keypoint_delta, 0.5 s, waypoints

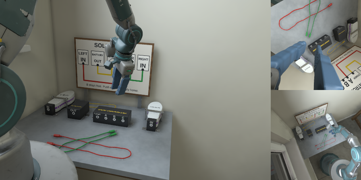R -68 270 783, -19 93 30, -51 -36 78, 30. Base. Camera 521, 2 34 94, 100 -6 0

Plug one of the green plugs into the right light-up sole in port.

R500621501
